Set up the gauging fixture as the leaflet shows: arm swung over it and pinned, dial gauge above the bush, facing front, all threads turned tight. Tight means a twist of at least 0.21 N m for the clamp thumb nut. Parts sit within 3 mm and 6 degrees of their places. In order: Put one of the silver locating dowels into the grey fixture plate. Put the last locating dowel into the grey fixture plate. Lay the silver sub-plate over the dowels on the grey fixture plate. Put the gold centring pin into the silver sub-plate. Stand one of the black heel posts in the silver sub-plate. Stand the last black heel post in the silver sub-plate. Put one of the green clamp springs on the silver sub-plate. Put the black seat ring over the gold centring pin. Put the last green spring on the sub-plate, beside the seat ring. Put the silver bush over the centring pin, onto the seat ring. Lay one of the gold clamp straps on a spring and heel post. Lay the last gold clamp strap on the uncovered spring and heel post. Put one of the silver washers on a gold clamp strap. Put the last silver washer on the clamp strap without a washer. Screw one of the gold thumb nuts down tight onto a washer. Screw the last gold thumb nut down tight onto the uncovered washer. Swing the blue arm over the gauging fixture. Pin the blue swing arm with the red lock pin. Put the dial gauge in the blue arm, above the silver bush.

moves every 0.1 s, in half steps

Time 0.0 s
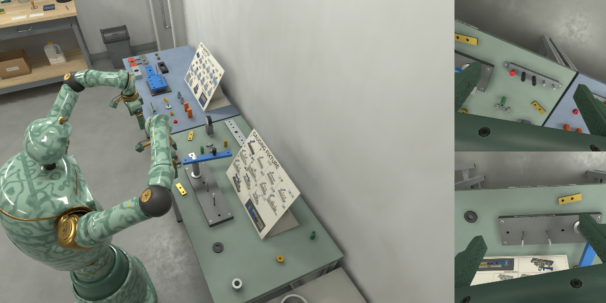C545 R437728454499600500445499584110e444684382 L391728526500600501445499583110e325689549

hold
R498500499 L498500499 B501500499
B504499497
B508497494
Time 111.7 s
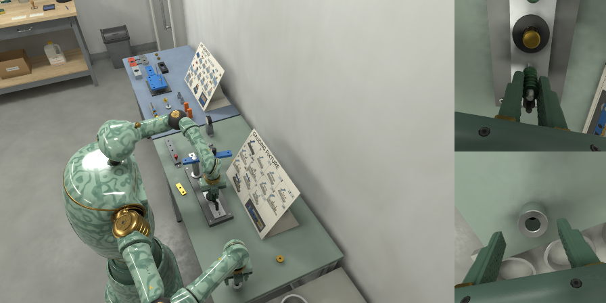C545 R503797369500600500598500521062e447738322 L479791464501600501598499521017e439724522

L498510499
L498510499
L498510499
L500512500
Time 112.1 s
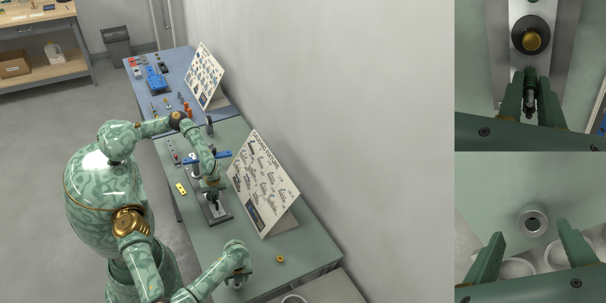C545 R503797369500600500598500521062e447738322 L479793464501600501598499521017e440725522

L500512500
L500510500
L498510499
L498510499
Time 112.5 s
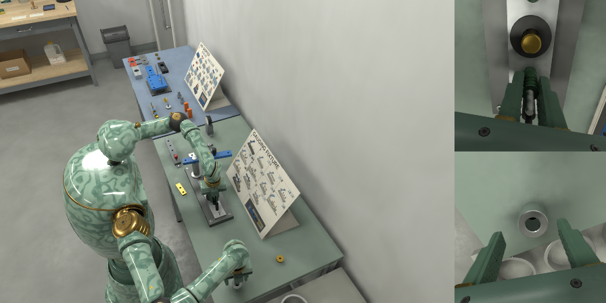C545 R503797369500600500598500521062e447738322 L479796464501600501598499521017e440727522

hold
L500500500500500500510
hold
hold
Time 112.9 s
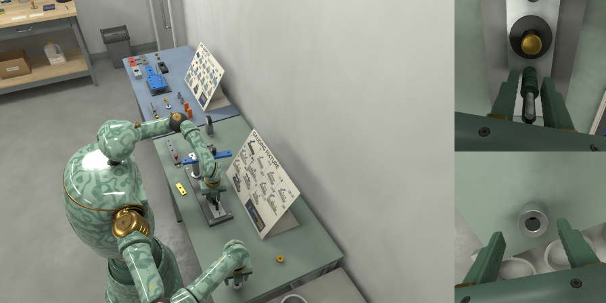C545 R503797369500600500598500521062e447738322 L479797464501600502598499521027e440727522

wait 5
L497498501
hold
hold
R502518501 L500470500
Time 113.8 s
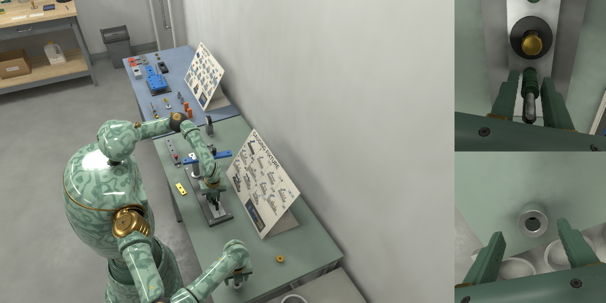C545 R503797369500600500598500521062e447738322 L479797464501600502598499521027e440727522

R504536500 L499436502
R503538499 L497410503
R501530498 L493402510
R500524500 L479412537
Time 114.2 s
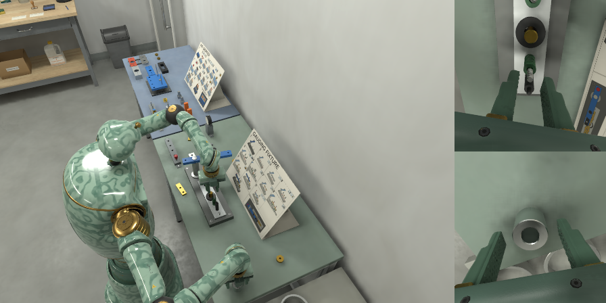C545 R504805369500600500598500521062e448738323 L478777466501600501598498521027e437717523

R499520502 L463432565
R499512502 L451456586
R500502500500498500460 L446472594
R498498499500498500460 L444482598e438482591
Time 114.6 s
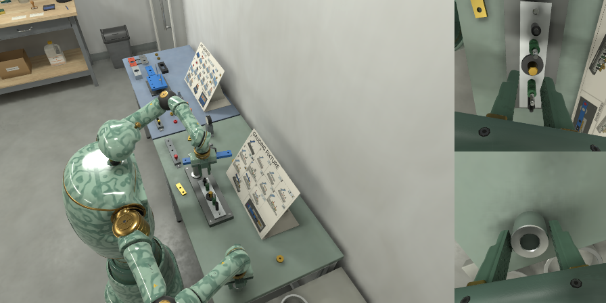C545 R504807369500600500598500521039e449738323 L468769483502600501598498521027e428709540

R498498499500500500460 L444486598
R498498499500502500490 L444488598
R498498499500500500490 L444488598
R500498500500500500490 L444488598
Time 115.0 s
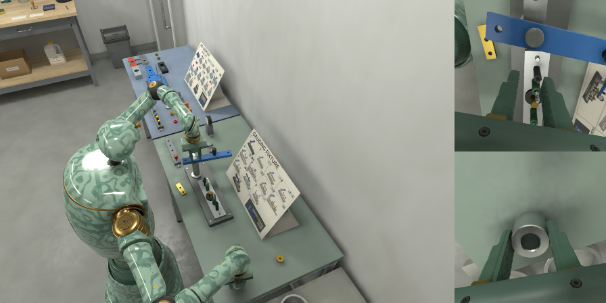C545 R504807369500600500598500521039e449738323 L458766501502600501598498521027e413708558

L441488599
L443490599
L444488598
L444488598
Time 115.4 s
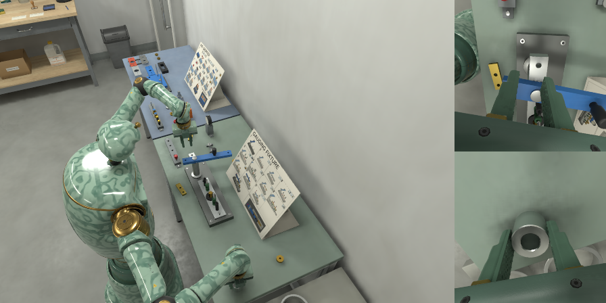C545 R504807369500600500598500521039e449738323 L446764522501600500598499521027e393711571

L444488598
L441490599
L441488599
L443490600
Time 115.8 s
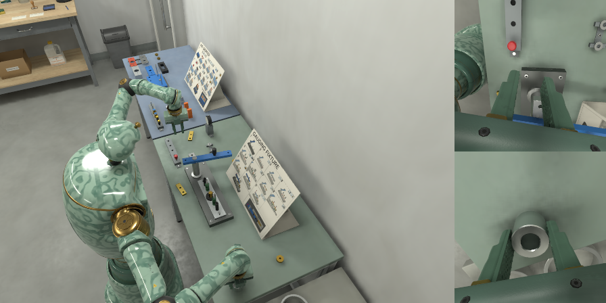C545 R504807369500600500598500521039e449738323 L432761545501600500598499521027e372717578

L444492598
L445504594499500502500
L451514586
L468512554
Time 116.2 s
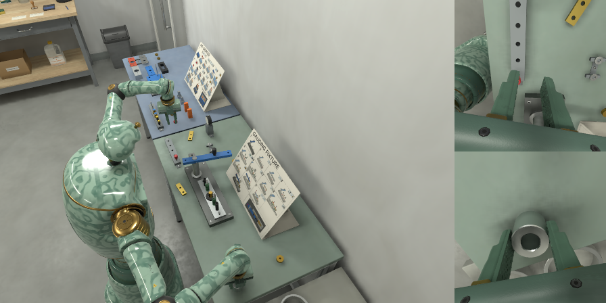C545 R504807369500600500598500521039e449738323 L422762563501600499598499521027e355725580

L487506520
R498500499
hold
hold
hold
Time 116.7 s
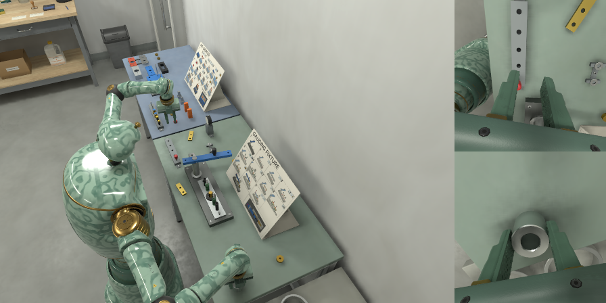C545 R504807369500600500598500521039e449738323 L421762564500600500598500521027e353727580

hold
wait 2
R497460501
R497424507
R489416539
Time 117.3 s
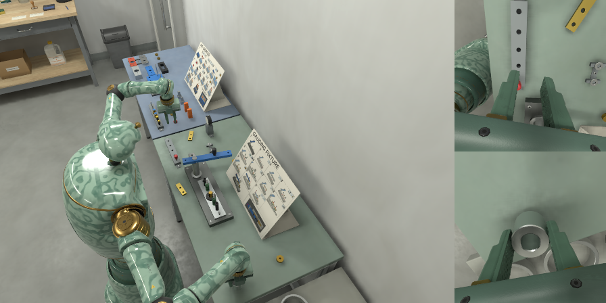C545 R503800369500600500598500521039e448738322 L421762564500600500598500521027e353727580

R478432575
R473448597
R471460605e556466538 Le501500498
R470468607e561462544
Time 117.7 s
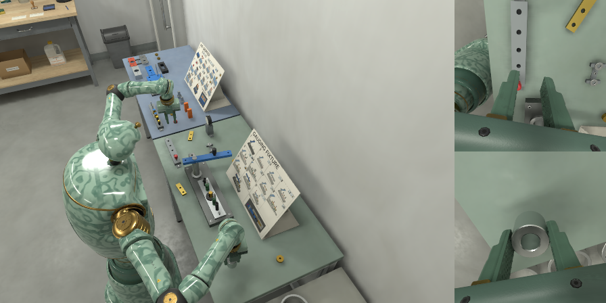C545 R498789388500600500598500521039e457733328 L421762564500600500598500521027e353726580

R470470607e562462553
R468472608
R470470609
R468472608 L498498499
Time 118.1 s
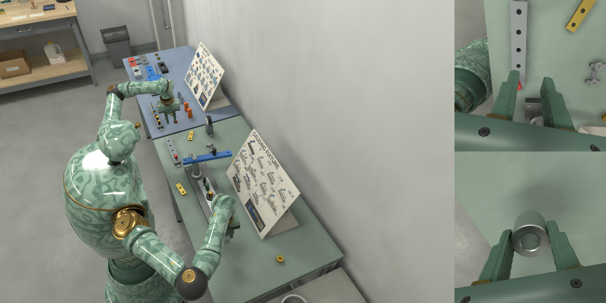C545 R492783411500600499598500521039e471726342 L421762564500600500598500521027e353727580

R470472609
R470472607
R470470607
R470470609
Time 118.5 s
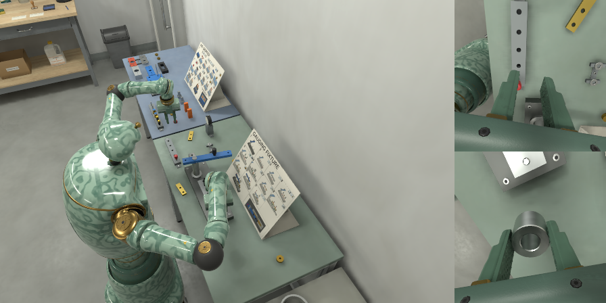C545 R486777433500600499598500521039e482720361 L421762564500600500598500521027e353727580

R470472609
R470472609
R470476609
R468496606
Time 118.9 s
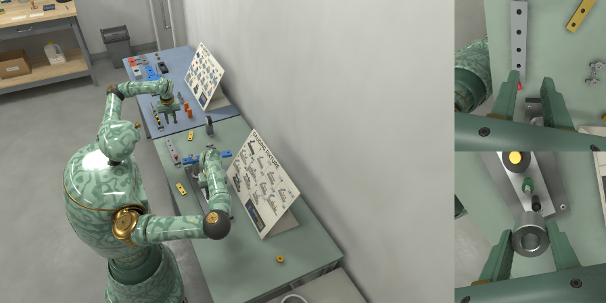C545 R479772456500600499598500521039e487716385 L421762564500600500598500521027e353727580

R472524599
R479560574
R488582543
R495558517
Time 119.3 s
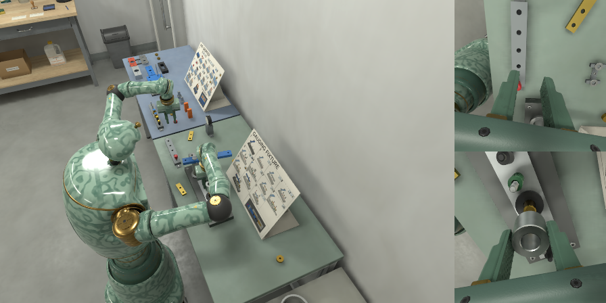C545 R475783472500600499598500521039e488723401 L421762564500600500598500521027e353727580

R498520505
hold
R498498499502500501500
hold
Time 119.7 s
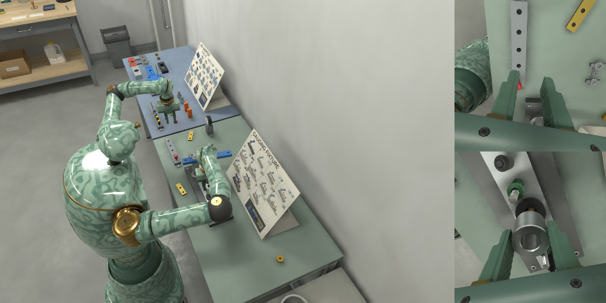C545 R475786473500600500598500521039e488725402 L421762564500600500598500521027e353727580

hold
hold
hold
R500500500
R500504500
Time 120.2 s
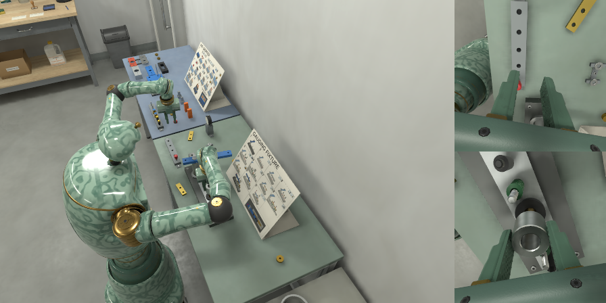C545 R475787473500600500598500521039e488725402 L421762564500600500598500521027e353727580

R498508499499500497500
R498508499
R498506499
R498504499
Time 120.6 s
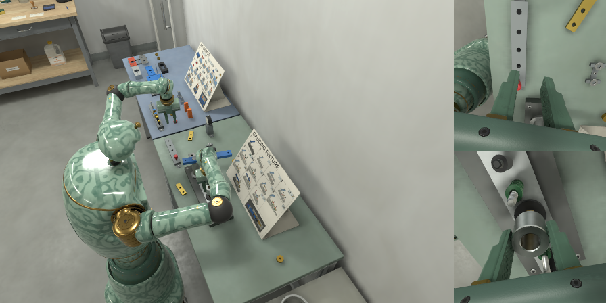C545 R475789473501600500598499521039e488726402 L421762564500600500598500521027e353727580

R498504499
R498504499
R498506499
R498508499
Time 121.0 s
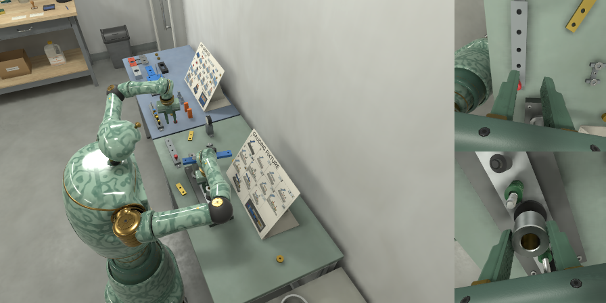C545 R475791473501600500598499521039e488727402 L421762564500600500598500521027e353727580

R498510499
R498510499
R498508499
R498508499
